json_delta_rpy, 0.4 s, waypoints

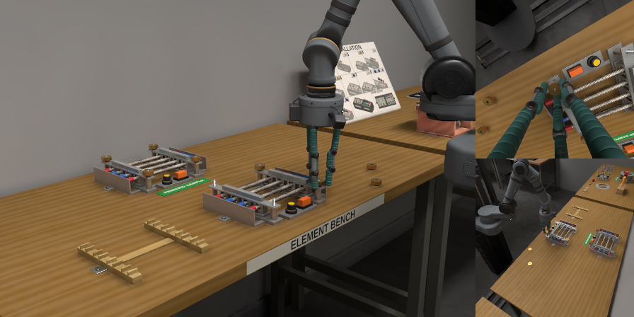R 431 197 56, 0 0 -100, -23 97 0, 31. Base. Camera -287 1232 487, 66 -70 -29, -73 -68 -1

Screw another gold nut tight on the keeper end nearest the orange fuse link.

{"arm": {"position": {"x": 0.0, "y": -0.3, "z": -0.1}, "rotation": {"roll": 0.4, "pitch": 0.1, "yaw": 50.9}}}
